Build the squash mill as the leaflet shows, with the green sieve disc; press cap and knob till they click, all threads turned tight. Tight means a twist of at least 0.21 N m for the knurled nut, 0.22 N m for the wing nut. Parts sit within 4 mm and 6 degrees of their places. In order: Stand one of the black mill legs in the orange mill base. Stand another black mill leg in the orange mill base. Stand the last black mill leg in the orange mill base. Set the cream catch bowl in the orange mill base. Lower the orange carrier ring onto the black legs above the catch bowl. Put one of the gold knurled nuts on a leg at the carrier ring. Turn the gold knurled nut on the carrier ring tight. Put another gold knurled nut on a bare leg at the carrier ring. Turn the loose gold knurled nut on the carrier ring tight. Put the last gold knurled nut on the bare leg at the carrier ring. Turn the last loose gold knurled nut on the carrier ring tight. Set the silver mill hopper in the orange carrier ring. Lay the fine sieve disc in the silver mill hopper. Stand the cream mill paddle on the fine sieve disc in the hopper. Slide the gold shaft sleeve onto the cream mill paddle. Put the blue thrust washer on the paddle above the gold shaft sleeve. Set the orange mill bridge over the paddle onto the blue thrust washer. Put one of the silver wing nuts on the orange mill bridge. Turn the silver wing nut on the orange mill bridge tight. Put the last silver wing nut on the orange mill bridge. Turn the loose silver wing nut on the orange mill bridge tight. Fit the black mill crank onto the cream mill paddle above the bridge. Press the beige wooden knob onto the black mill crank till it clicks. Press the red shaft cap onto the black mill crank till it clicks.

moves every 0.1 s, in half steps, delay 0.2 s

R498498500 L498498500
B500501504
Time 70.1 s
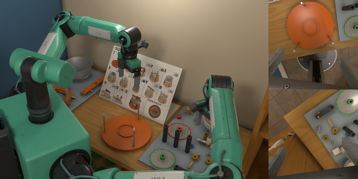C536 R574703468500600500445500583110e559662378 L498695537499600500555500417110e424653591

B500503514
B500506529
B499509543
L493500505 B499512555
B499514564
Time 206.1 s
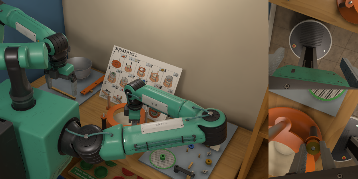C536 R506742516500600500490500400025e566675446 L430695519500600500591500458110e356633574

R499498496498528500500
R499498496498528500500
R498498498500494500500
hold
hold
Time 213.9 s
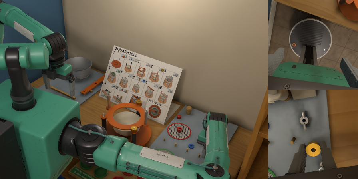C536 R586762495500600500586500449026e561694406 L428692514500600500591500458110e355631573

R410436532500464500500 L485496473
R410438532500462500500 L490508486
R410436534500462500500 L495508495
R410436534500464502500
R410436532500464502500
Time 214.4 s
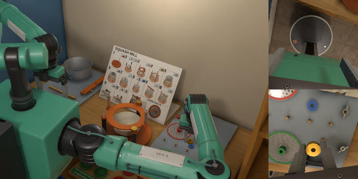C536 R562744503501600500598499482026e564691412 L423690505500600500591500458110e356626569

R410436532500464500500e512470555
R410436532500464500500e511462559
R410436532500464500500
R410436532500466502500
R413440530500468502500
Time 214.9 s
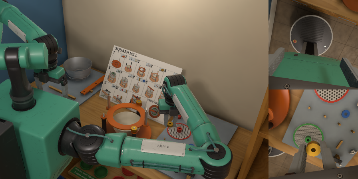C536 R539727512501600500599499515026e566683426 L423690505500600500591500458110e356626569

R419446527500470500500
R428458525500474500500e496460562
R439474521500474500500
R448486516500474500500
R450494515500476500500
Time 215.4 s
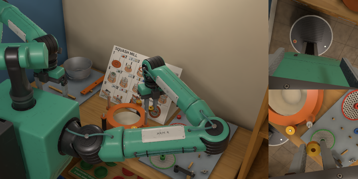C536 R521715519501600500592499539026e567675440 L423690505500600500591500458110e356626569

R452498517500478502500
R454502516500476502500
R454504516500472500500
R439508521502470500500
R417514527502468500500e480482580
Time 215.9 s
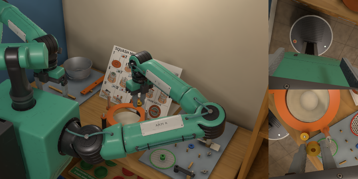C536 R509714524500600500581500558026e565671452 L423690505500600500591500458110e356626568

R404518532500468500500e471478596
R399520536500468500500e466482603 L496500499
R404520534500466500500e462490601
R408518531500464500500e459496596
R419524527500466500500e459502586
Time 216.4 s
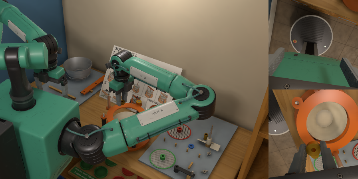C536 R489718532501600500562500579026e560667473 L423690505500600500591500458110e356626568

R435530522500472500500e466510569
R457534512502482502500e479514543
R481530504e492516519
R496518497
hold
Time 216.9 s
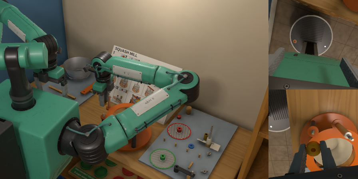C536 R470725539501600500539500592026e550667493 L423690506500600500591500458110e356626568

hold
hold
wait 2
L496500499
hold
hold
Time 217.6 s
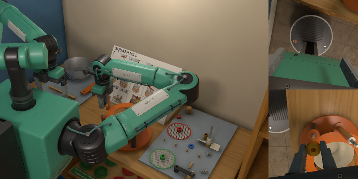C536 R470728539500600500539500592026e550668493 L423690505500600500591500458110e356626568

hold
R498516498
R498534500
R498544500
R498540500
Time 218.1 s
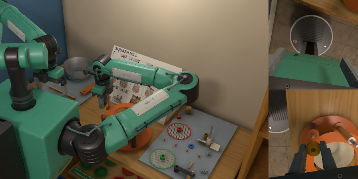C536 R470729539500600500539500592026e551669493 L423690505500600500591500458110e356626569

R498530498
R498518498 L496498497
R498510498
R498510498
R498510498
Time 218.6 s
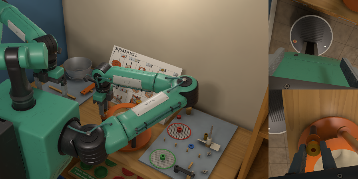C536 R470738539500600500539500592026e551674495 L423690506500600500591500458110e356626569

R498512498
R500512498
R500512498
hold
R500502498
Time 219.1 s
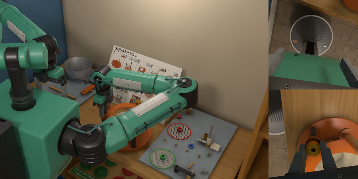C536 R470741539500600500539500592026e551676495 L423690506500600500591500458110e356626569

hold
hold
R500502498498542498500
R500502498498584498500e497492504
R500502498500602498500
R498502498500606500500e498488500
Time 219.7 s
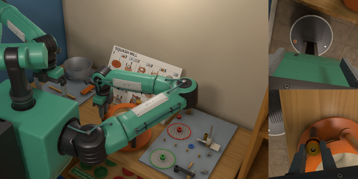C536 R470742539500600500548500588026e551676496 L423690505500600500591500458110e356626569

R498502498500608500500
R498502498500606500500
R498502498500606500500e496490501
R498502498498606500500
R498502498498606500500
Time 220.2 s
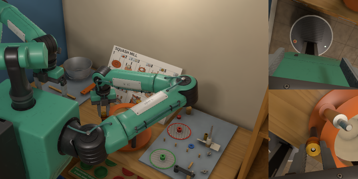C536 R470742539500600500599500515026e551673495 L423690505500600500591500458110e356626569

R498502498500604498500e496486501
R498502498500606498500
R498502498500604500500
R498502498498606500500
R498502498498606500500e496486501
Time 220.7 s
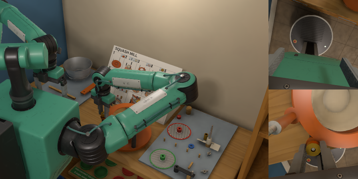C536 R470742539501600501571500429026e550670495 L423690505500600500591500458110e356626569

R498502498500608500500
R498502498500598500511
R498502498500564500500
R498500500500526500500
R498498500
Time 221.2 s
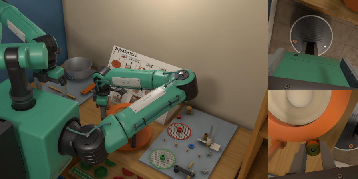C536 R470742539500600500486500401026e549667495 L423690505500600500591500458110e356626569

R498498498500492500500
R498498498500456500500
R498498498500416500500e502508502
R498498500500396500500
R498498500500390500500
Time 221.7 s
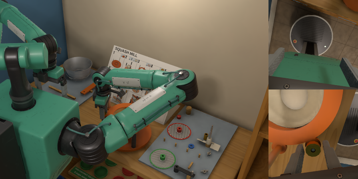C536 R470743539500600500487500401037e549667495 L423690505500600500591500458110e356626569

R498500498502388500500e504516501
R498498498502388500500
R498498498500390500500
R498498498500390500500e502514502
R500500500500390500500
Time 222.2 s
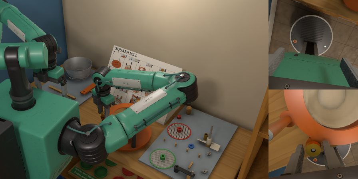C536 R470742539500600500574500433037e550670495 L423690506500600500591500458110e356626569

R498498500502390500500
R498498498502390500500e502514500
R498498498500390500500
R498500498500388500500e502508500
R498500500500390500500
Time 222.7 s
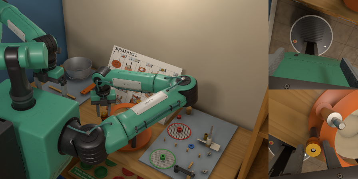C536 R470742539500600500597499524037e551674496 L423690506500600500591500458110e356626569

R498498498500390500500
R498498498500390500500
R498498498500388500500e502510500
R498498500500388500500
R498498500500390500500
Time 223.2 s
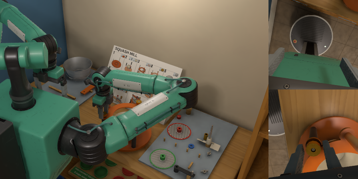C536 R470742539501600500524500597037e551677496 L423690506500600500591500458110e356626569

R498500498500390500500e502510500
R500500498500390500500
R498498498500390500500
R498498498500390500500e502510500
R498498498500390500500
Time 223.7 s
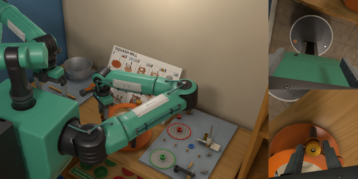C536 R470743539501600500439500579037e551679496 L423690506500600500591500458110e356626569

R498500500500390500500
R498500500500390500500e500510502
R498498500500390500500
R498498498500390500500
R498498498500390500500e500504500
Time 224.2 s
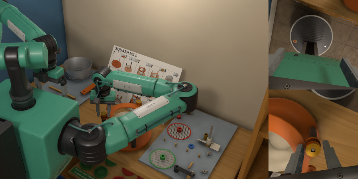C536 R470743539500600500400500493037e552682496 L423690506500600500591500458110e356626569

R498498498500398500500
R498498498500434500500
R498498498500474500500
hold
hold
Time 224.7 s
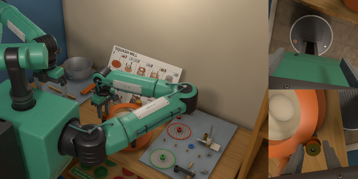C536 R470742539500600500441500419037e552683496 L423690505500600500591500458110e356626569

R498500500500500500463
hold
hold
hold
R498498498500508500500
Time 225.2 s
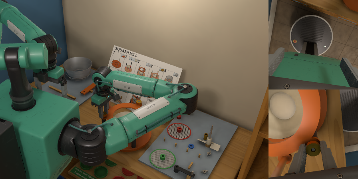C536 R470743539500600500442500418027e552683496 L423690505500600500591500458110e356626569

R498498498500544500500
R498498498500584500500
R498498498500604498500e498488502
R498498498500608498500
R498498498500610500500
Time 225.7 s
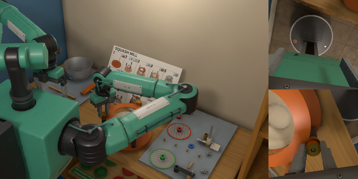C536 R470743539500600500415500447027e552683496 L423690506500600500591500458110e356626569

R498498498500612500500e498490500
R498498498500610500500
R498498498500610500500
R498498498498610500500
R498498498498612500500e498492502
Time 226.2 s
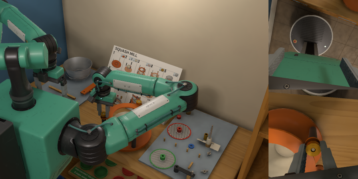C536 R470743539500600500409500541027e552680496 L423690506500600500591500458110e356626569

R498498498500610500500
R498498498500608498500
R498498498498610500500e498486500
R498498498500610500500
R498498498498610498500
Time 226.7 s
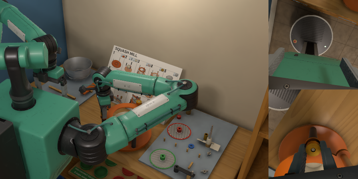C536 R470743539500600500483500599027e551679496 L423690506500600500591500458110e356626569

R498498498498612500500
R498498500500610500500
R498498500500610500500e496486501
R498498500500610500500
R498498500500610500500
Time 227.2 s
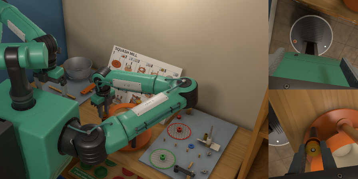C536 R470743539500600500573500568027e551676496 L423690505500600500591500458110e356626569

R498498500500610500500
R498496500498610500500e496486501
R498496500498610500500
R498496500500612500500
R498496500500610498500e496486501
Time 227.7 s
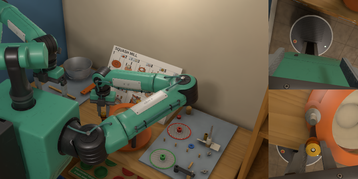C536 R470743539500600500595500467027e550672496 L423690506500600500591500458110e356626569

R500496500500610498500
R500496500500610498500
R500496498500610498500e496484499
R500496498500610498500
R500496498500604498510
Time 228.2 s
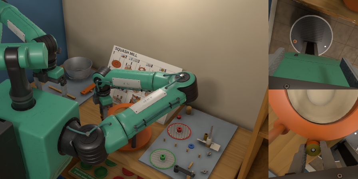C536 R470743539500600500535500406027e550670495 L423690505500600500591500458110e356626569

R500496498500566500500
R498498498498526500500
hold
hold
hold
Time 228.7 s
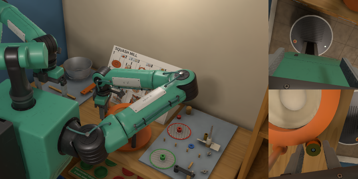C536 R470743539500600500476500403037e549667495 L423690505500600500591500458110e356626569

R498498498502456500500e500502500
R498498498502412500500
R498498498500392500500
R498498500500390500500
R500498500500390500500e502512500
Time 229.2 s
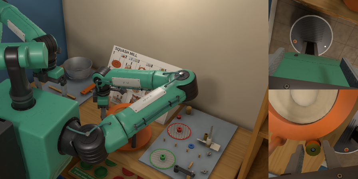C536 R470743539500600500516500401037e549668495 L423690505500600500591500458110e356626569

R498498498500390500500
R498498498500392500500
R498498498500390500500e504512501
R498500500502390500500
R498500500502390500500
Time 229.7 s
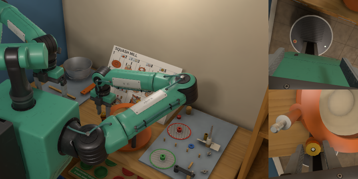C536 R470742539501600500591499458037e550672496 L423690505500600500591500458110e356626569

R498500498500390500500e504512501
R498498498500392500500
R498498498500390500500
R498498498500390500500e502512500
R498498498500390500500
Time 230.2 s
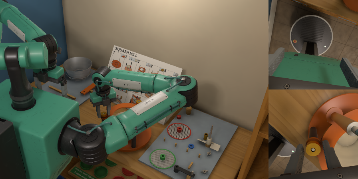C536 R470743539501600500585499552037e551674496 L423690506500600500591500458110e356626569

R498498500500390500500
R498498500500390500500e504512501
R498498500500390500500
R498500498500390500500e502508500
R498500498500390500500
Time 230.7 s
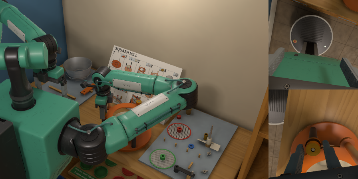C536 R470742539501600500494500600037e551678496 L423690506500600500591500458110e356626569

R500498498500390500500
R498498498500392500500e502510500
R498498498500390500500
R498498500500390500500
R498500500500390500500e502510500
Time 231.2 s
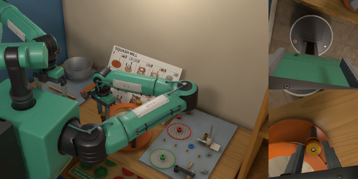C536 R470742539501600500414500550037e551680496 L423690506500600500591500458110e356626569

R498498500500390500500
R498498498500390500500
R498498498500390500500e500504500
R498500498500390500500
R498498498500396500500
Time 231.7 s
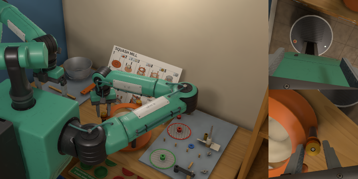C536 R470742539500600500406500465037e552682496 L423690506500600500591500458110e356626569

R498498498500432500500
hold
hold
R498498500500500500463
hold
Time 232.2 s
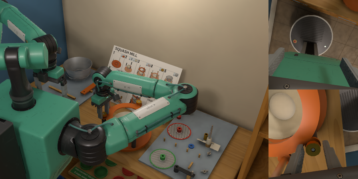C536 R470743539500600500442500419037e552684496 L423690506500600500591500458110e356626569

hold
hold
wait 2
R498498498500544500500
R498498498500588500500e500490498
R498498498500610498500
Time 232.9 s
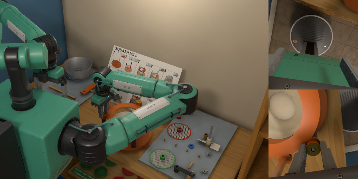C536 R470743539500600500434500425026e552684496 L423690506500600500591500458110e356626569

R498498498500610498500
R498498498500610500500
R498498498500610500500e498490500
R498498498500610500500
R498498498500610500500
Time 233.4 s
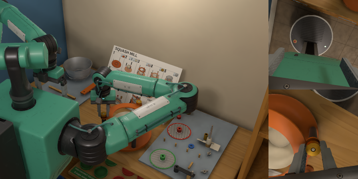C536 R470743539500600500400500504026e552682496 L423690506500600500591500458110e356626569

R498498498498610500500e496488501
R498498498498608500500
R498498498500612500500
R498498498500610498500
R498498498498610498500
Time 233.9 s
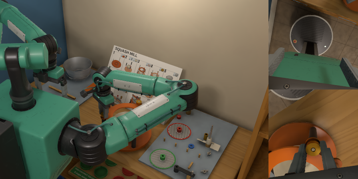C536 R470743539500600500456500590026e551679495 L423690506500600500591500458110e356626569

R498498498498610500500e498488502
R498498498500610500500
R498498498500610500500
R498498498498610500500e496488501
R498498498498610500500
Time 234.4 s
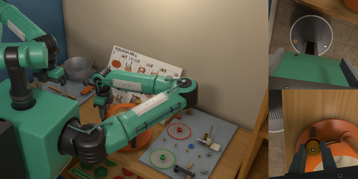C536 R470743539500600500551499586026e551676496 L423690506500600500591500458110e356626569

R498498500500608500500
R498498500500608500500
R498498500500610500500e498486500
R498496500500612500500
R498496498500612500500
